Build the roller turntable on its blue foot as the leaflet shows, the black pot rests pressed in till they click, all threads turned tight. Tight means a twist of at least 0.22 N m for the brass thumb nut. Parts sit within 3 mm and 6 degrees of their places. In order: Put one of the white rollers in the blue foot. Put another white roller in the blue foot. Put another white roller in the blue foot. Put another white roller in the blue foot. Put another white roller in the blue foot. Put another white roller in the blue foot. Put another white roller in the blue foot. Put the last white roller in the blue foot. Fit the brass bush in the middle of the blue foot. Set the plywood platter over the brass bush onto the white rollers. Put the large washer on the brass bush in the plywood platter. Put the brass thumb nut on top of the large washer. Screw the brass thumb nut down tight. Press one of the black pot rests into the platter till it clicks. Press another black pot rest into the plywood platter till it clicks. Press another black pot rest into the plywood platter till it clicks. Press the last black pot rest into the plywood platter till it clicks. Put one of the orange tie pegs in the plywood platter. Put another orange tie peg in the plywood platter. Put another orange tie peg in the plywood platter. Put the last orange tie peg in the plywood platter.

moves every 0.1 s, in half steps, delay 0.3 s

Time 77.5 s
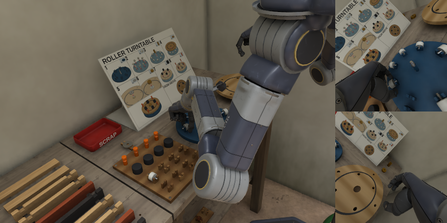C532 R578615538500600500413500550040t515520624i524574625m506574625r490540566l479539560e633613479 L504645454500600500546500411018t515476624i515430626m506457570r490459562l479460557e517609353

L490458476500512500500t500502500
L477470450500528500500m500499502r500501501
L463486423500544500500r500501501
L456496402499554498500
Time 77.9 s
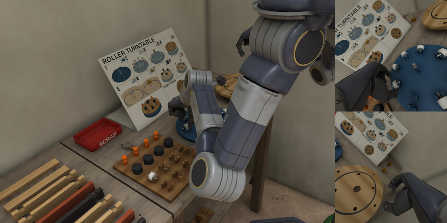C532 R578615538500600500413500550040t515520624i524574625m506574625r490540566l479539560e633613479 L503639453500600500544500410020t515477624i515429626m506457573r490459565l478461559e516608354

L454500394499558498500
L449500393499560498500
L449498393499560498500
L450498395500560500500
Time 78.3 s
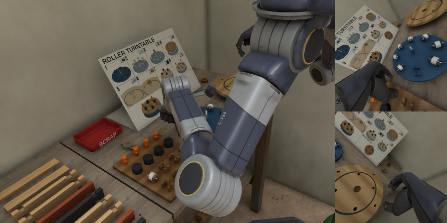C532 R578615538500600500413500550040t515520624i524574625m506574625r490540566l479539560e633613479 L495636435500600499511499401021t515478624i515428626m506457574r490460566l478461559e509595336

L450498395500562500500
L454498403500558500500
L462498417499548498500
L474504441499536498500
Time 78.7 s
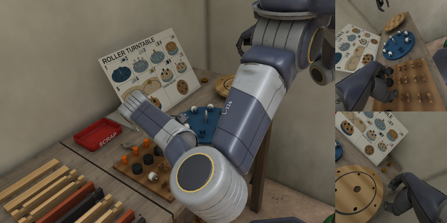C532 R578615538500600500413500550040t515520624i524574625m506574625r490540566l479539560e633613479 L484636412499600499466499406021t515478624i515428626m506457574r490460566l478461559e508579322

L487512466500520500500
L496516485498508501500
hold
L502502499
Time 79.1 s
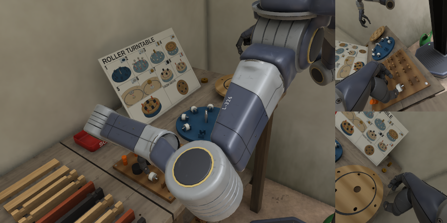C532 R578615538500600500413500550040t515520624i524574625m506574625r490540566l479539560e633613479 L476636396500600501438501422021t515478624i515428626m506457574r490460566l478461559e507575321

hold
hold
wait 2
L502498501
hold
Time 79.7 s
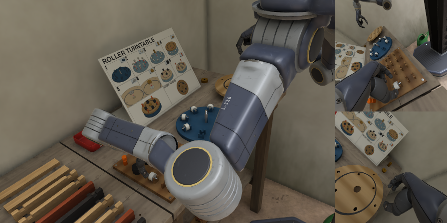C532 R578615538500600500413500550040t515520624i524574625m506574625r490540566l479539560e633613479 L476638395500600500436500423021t515478624i515428626m506457574r490460566l478461559e506576321

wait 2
L502514499
L502530499500502500500
L502532499
L502526499t500496500i500505500e499506504
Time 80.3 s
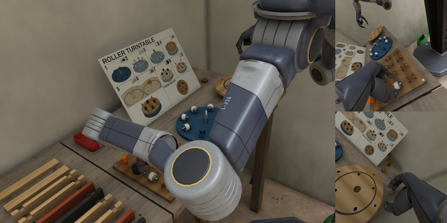C532 R578615538500600500413500550040t515520624i524574625m506574625r490540566l479539560e633613479 L476638396500600500436500423021t515478624i515428626m506457574r490460566l478461559e506577322

L502514499t500495500i500506500
Lt500495500i500506500
Lt500496500i500506500
Lt500496500i500505500
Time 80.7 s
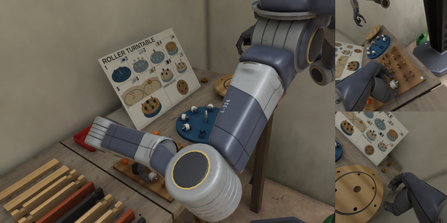C532 R578615538500600500413500550040t515520624i524574625m506574625r490540566l479539560e633613479 L476644396500600500435500424020t515477624i515429626m506457574r490460566l478461559e506579323

Lt500499500
Lt500497499i500505498m500500499
Lt500495499i500506498m500500497r500500497l501500498
Lt501493498i501506498
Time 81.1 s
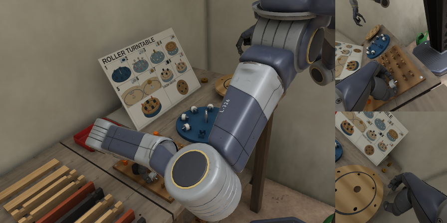C532 R578615538500600500413500550040t515520624i524574625m506574625r490540566l479539560e633613479 L476645396500600500435500424012t515472625i515435626m506457574r490460566l478461559e506578323

Lm500500497r500500497l501500497
Lt500494499m500500497r500500497
Lm500500497r500499498l500499498
hold
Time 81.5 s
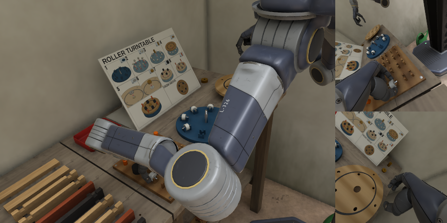C532 R578615538500600500413500550040t515520624i524574625m506574625r490540566l479539560e633613479 L476645396500600500435500424011t515472624i515437625m507456572r490460564l479461558e506578323

L502496499
L502482499m500500499r500499499l500500499
L505468503500496500500
L514462513500482500500
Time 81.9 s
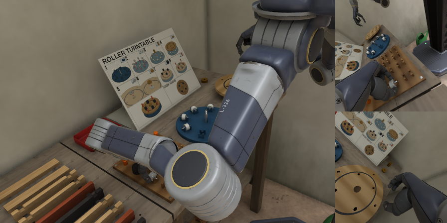C532 R578615538500600500413500550040t515520624i524574625m506574625r490540566l479539560e633613479 L476645396500600500435500424011t515472625i515437625m507456568r490459561l479460555e506578323

L526466526500466500500
L543480545500444500500e539506475
L555494560500428500500e550516477
L557498566501424502500
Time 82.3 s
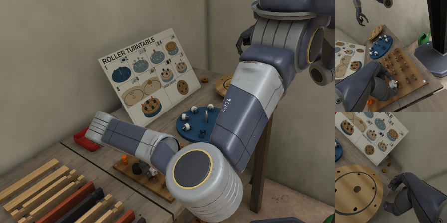C532 R578615538500600500413500550040t515520624i524574625m506574625r490540566l479539560e633613479 L477639397500600500440500420011t515472625i515437625m507456568r490459560l479460554e508577321

L554498562501428502500
L553498559502432499500
L550498555502434499500
L547498554500434500500e532572543
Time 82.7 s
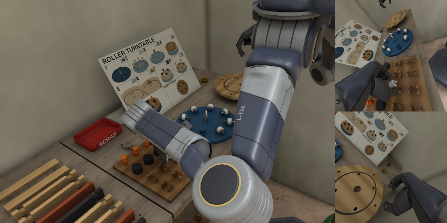C532 R578615538500600500413500550040t515520624i524574625m506574625r490540566l479539560e633613479 L487637409500600499485499401011t515472625i515437625m507456568r490459560l479460554e517580317

L545498554500432500500e515568558
L544500557501432502500e501566574
L544498559501430502500e492570597
L547496560501428502500e495572623
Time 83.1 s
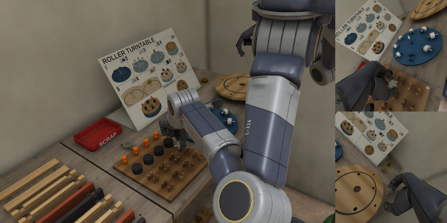C532 R578615538500600500413500550040t515520624i524574625m506574625r490540566l479539560e633613479 L499637422501600499535499406011t515472625i515437625m507456568r490459560l479460554e525593322

L546498558501428502500e525572636
L542500549501436502500
L536506534498452501500
L521514517498474501500
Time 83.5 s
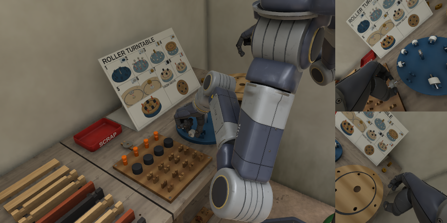C532 R578615538500600500413500550040t515520624i524574625m506574625r490540566l479539560e633613479 L510636437500600500582500442011t515472625i515437625m507456568r490459560l479460554e527612351

L507516504500490500500
hold
L499502498500500500500
hold
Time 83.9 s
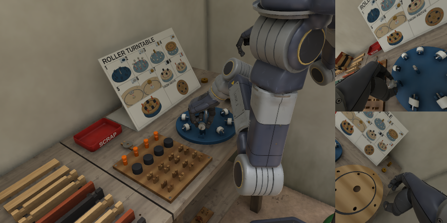C532 R578615538500600500413500550040t515520624i524574625m506574625r490540566l479539560e633613479 L517638444500600500595500469011t515472625i515437625m507456568r490459560l479460554e540618363

hold
L499512498499498502500
L498526499t501493498i500505499
L499526498498500501500
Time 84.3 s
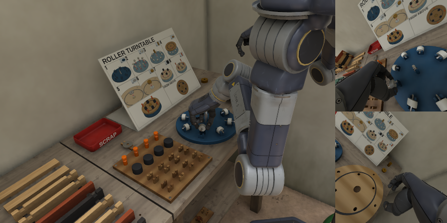C532 R578615538500600500413500550040t515520624i524574625m506574625r490540566l479539560e633613479 L517639444500600500595500470011t515472625i515437625m507456568r490459560l479460554e541618363

L499520498
L501510498
hold
L501500498
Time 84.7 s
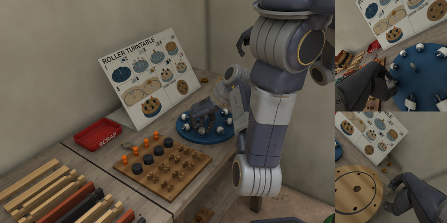C532 R578615538500600500413500550040t515520624i524574625m506574625r490540566l479539560e633613479 L516644444499600498596500471010t515471624i515436626m507456568r490459560l479460554e538618362

hold
Lt501496499i501505499
Lt500499500i500502500
Lt500501500i500499500
Lt500502500i500498500
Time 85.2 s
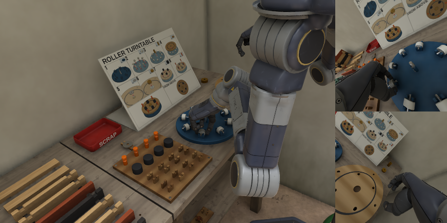C532 R578615538500600500413500550040t515520624i524574625m506574625r490540566l479539560e633613479 L517645444499600498596500471010t515471624i515436626m507456568r490459560l479460554e538617362

Lt500503500i500497500
L499500498t500504500i500496500
Lt500502500i500496500m500500502r500500502l500500502
Lt500501500
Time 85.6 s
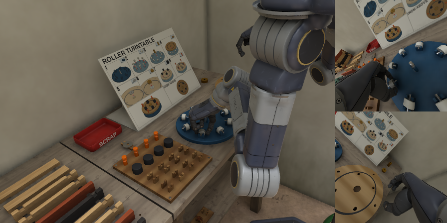C532 R578615538500600500413500550040t515520624i524574625m506574625r490540566l479539560e633613479 L517645444499600498596500471013t515473624i515434626m507456568r490459560l479460554e538618362

R498500499 L501496498i500499499m500500502r499500503
R485504506t500507500i500496500m500497500r500500499l500500499 L501482498m500500502l500500502
R467510515t500500501i500500501m500500501r500500499 L499464498500502500500i500501500m500500502r500500502
R437518527500498500500t500511498i500495499m500495499r500500499 L492454492500514500500m499500502r500500502l500500502
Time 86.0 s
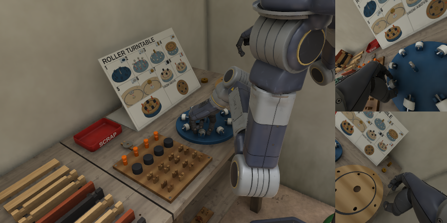C532 R578615538500600500413500550040t515520624i524574625m506574625r490540566l479539560e633613479 L516645444499600498596500471018t515475624i515430626m507456569r490459562l478460556e538617362

R413526537500496500500t500497500i500501500m500501500r500500501l501500500 L481452484500530500500m499500502e476494479
R398532545500496500500m500501500r500500501 L464458474500552500500m500500502r500501501e437476440
R390534547502496501500 L454466465501572498500m500500502r500501501l501501501e409450404
R392532547502496501500 L452470461501580498500m500500502e412432393
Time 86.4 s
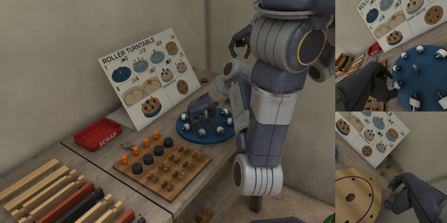C532 R568618543500600499413500549030t515526623i524571625m506571625r490540565l478539559e631612483 L515637443499600498593500463018t515476624i515430626m506456572r490459565l478460558e539618363

R396530546502496501500 L454470460499580498500e428422399
R402528544502496501500 L455468462499578498500e445424417
R404528544502496501500 L455468464501576498500e452424434
R410528542501496502500 L456470466503572497500e451426449
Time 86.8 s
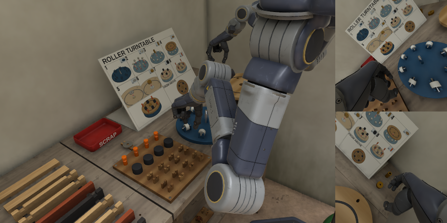C532 R541627555501600499411501545038t515520624i524573626m506573625r490540566l479539559e620603499 L504629435499600498554499416017t515476624i515430626m506457574r490460566l479461559e519604340

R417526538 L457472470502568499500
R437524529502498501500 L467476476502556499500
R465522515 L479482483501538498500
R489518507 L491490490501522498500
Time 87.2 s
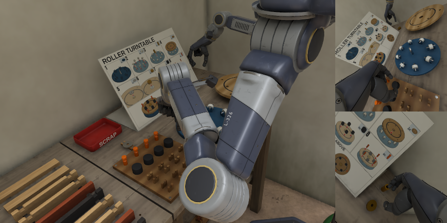C532 R523633564501600499410501543038t515520624i524573626m506573625r490540566l479539559e608595506 L495623428499600499509499400017t515476624i515430626m506457574r490460566l479461559e511591330

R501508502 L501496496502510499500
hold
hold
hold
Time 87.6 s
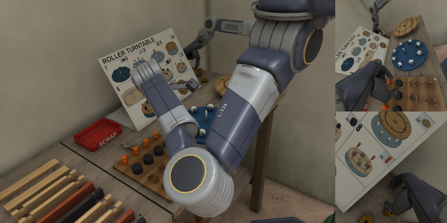C532 R516637567501600500409501542038t515520624i524573626m506573625r490540566l479539559e599589508 L491620425500600500483500402017t515476624i515430626m506457574r490460566l479461559e506584328

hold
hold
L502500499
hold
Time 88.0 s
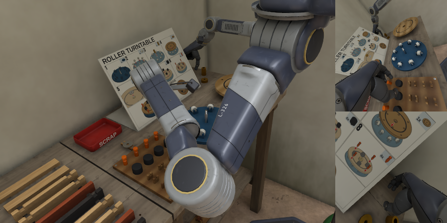C532 R516638567500600500409500542038t515520624i524573626m506573625r490540566l479539559e599589508 L491620425500600500483500402017t515476624i515430626m506457574r490460566l479461559e506584328

R502498499 L501500498
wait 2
R511496503
R523494508
R539494517
R554496523
R558500524
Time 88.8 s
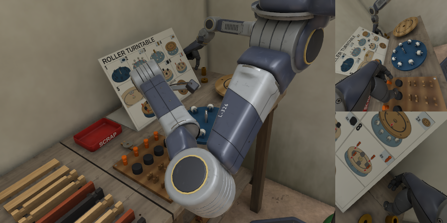C532 R517637568500600500409500542038t515520624i524573626m506573625r490540566l479539559e600589508 L491620425500600500483500402017t515476624i515430626m506457574r490460566l479461559e506584328

R553500521
R537500515
R523502508 L502500499
R511502503500500500500
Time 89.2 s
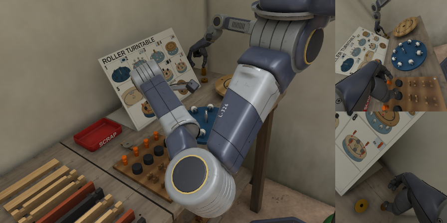C532 R527637572500600500409500542038t515520624i524573626m506573625r490540566l479539559e605591508 L491620425500600500483500402017t515476624i515430626m506457574r490460566l479461559e506584328

hold
hold
R501514498
R501528498
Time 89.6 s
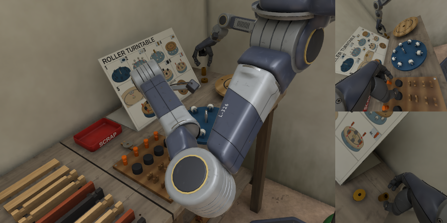C532 R532637575500600500409500542038t515520624i524573626m506573625r490540566l479539559e608592508 L491620425500600500483500402017t515476624i515430626m506457574r490460566l479461559e506584328

R501530498
R501524498t500504500i500495500m500496500
R501512498t500512500i500488500m500488500
Ri500487500m500488500
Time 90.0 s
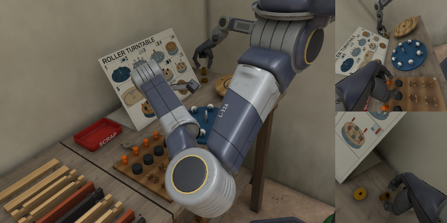C532 R532641575500600500409500542038t515520624i524573626m506573625r490540566l479539559e608592508 L491620425500600500483500402017t515476624i515430626m506457574r490460566l479461559e506584328

Rt500509500i500494500m500495500
Rt500499500
Rt501507498i499495498m500497498r500500499l500500499
Rt501515495i498491497m500492497r500500497l500500497
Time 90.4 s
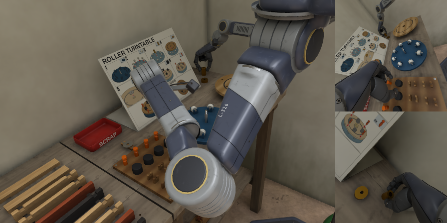C532 R533644575500600500409500542019t515529624i524563626m506563625r490540566l479539559e607593507 L491620425500600500483500402017t515476624i515430626m506457574r490460566l479461559e506584328

Rt502520493i498489496m500490496
Rr500500497l501500497
Rt502519493i498488496m499490496r500500497
Rr500500497l501501498
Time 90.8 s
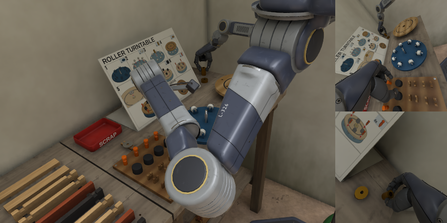C532 R533644575500600500409500542017t515530624i524562625m506562625r490540565l479539558e607593507 L491620425500600500483500402017t515476624i515430626m506457574r490460566l479461559e506584328

Rr500500497l500500498
hold
Rr500501497l500500498
hold
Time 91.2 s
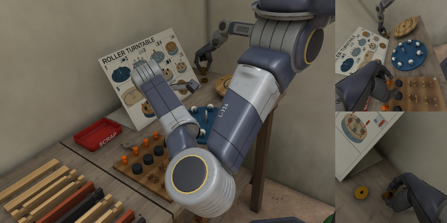C532 R533644575500600500409500542015t515531624i523561625m505561625r490540560l479540554e607593507 L491620425500600500483500402017t515476624i515430626m506457574r490460566l479461559e506584328

hold
R500496500r499501499l500501499
hold
hold
Rr500501499l500501499
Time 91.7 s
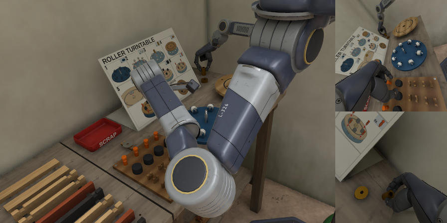C532 R533644575500600500409500542015t515531624i523561625m505561625r490541557l479540552e607593507 L491620425500600500483500402017t515476624i515430626m506457574r490460566l479461559e506584328

hold
R501490498
R501474498e506490509
R503450497
R502422493
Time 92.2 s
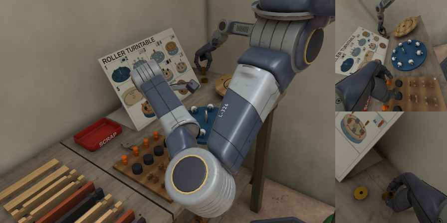C532 R532644575500600500409500542015t515531624i523561625m505561625r490542556l478542551e607592507 L491620425500600500483500402017t515476624i515430626m506457574r490460566l479461559e506584328

R499418471500498500500
R497432441500494500500
R495458410500492500500
R492480390500490500500
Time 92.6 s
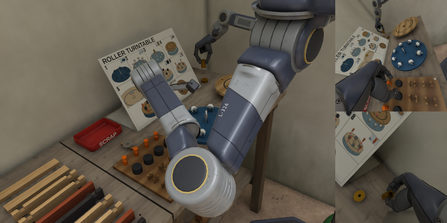C532 R532629572500600500409500542015t515531624i523561625m505561625r490542556l478542551e610591509 L491620426500600500483500402017t515476624i515430626m506457574r490460566l479461559e506584328

R490494383498488501500
R489498381498488501500
R491500380498490499500e513534462
R491500380498490499500t501519494r500501500
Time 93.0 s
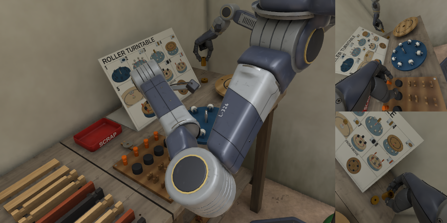C532 R531623553500600501407499536015t515531624i523561625m505561625r490542556l478542551e614597504 L491620425500600500483500402017t515476624i515430626m506457574r490460566l479461559e506584328

R491498380500488500500
R491498380500488500500
R491498380498488501500
R489496381498488501500
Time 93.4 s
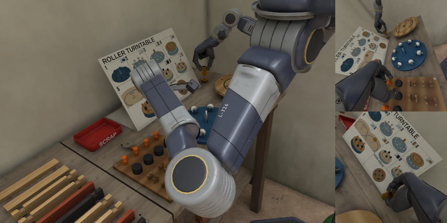C532 R528623524500600501404500527015t515531624i523561625m505561625r490543556l478542551e617608492 L491620425500600500483500402017t515476624i515430626m506457574r490460566l479461559e506584328

R490496383499490498500
R492498382499490498500
R492498384500490500500e492508477
R493498386500490500500e490504484
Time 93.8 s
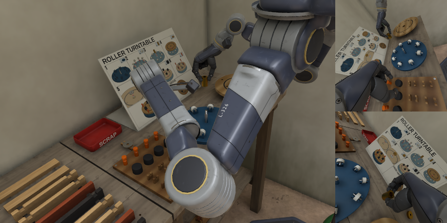C532 R526623500500600500402500520015t514531624i523560625m505561625r490543556l478542551e616612485 L491620425500600500483500402017t515476624i515430626m506457574r490460566l479461559e506584328

R494498398498490501500e486504487
R495498417498492501500e483502492
R497504443500494500500
R500512469500496500500
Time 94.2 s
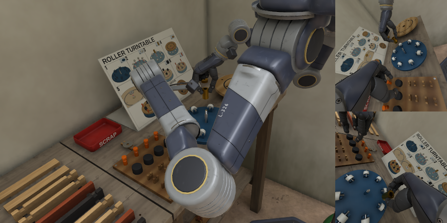C532 R524623475500600500401500512015t514531624i523560625m505561625r490543556l478542551e614614479 L491620425500600500483500402017t515476624i515430626m506457574r490460566l479461559e506584328

R501514487
hold
hold
hold
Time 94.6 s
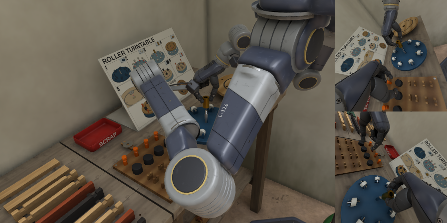C532 R523624464500600500400500509015t514531624i523560625m505561625r490543556l478542551e612615477 L491620425500600500483500402017t515476624i515430626m506457574r490460566l479461559e506584328

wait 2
R504500501
Rm500492497
Rt503520493
R502498501
